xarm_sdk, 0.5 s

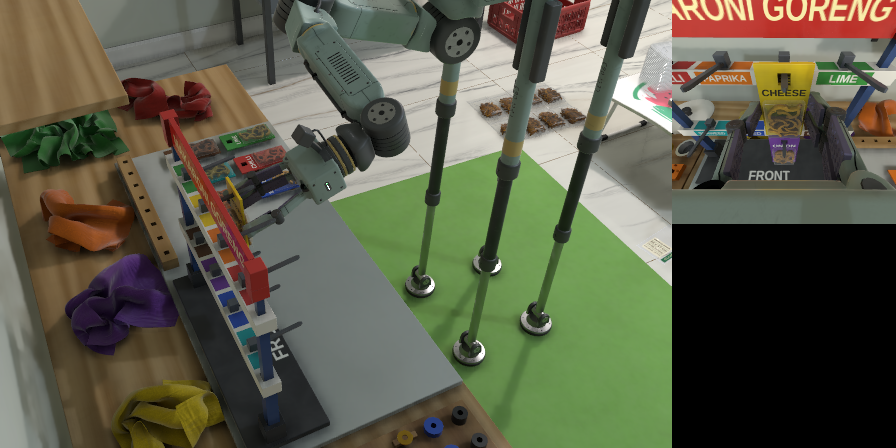R 810 394 1038, 94 3 -33, 3 -100 0, 57. Base. Camera 1017 1165 1742, -31 -67 -68, -91 41 0
arm.set_servo_cartesian([810.2, 394.4, 1037.8, 180.0, -70.9, 1.9])
arm.set_gripper_position(405)
base.move(0.0, 0.0, 0.0)

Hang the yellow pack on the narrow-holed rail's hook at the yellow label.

arm.set_servo_cartesian([815.4, 395.2, 1035.1, 180.1, -71.0, 1.8])
arm.set_gripper_position(465)
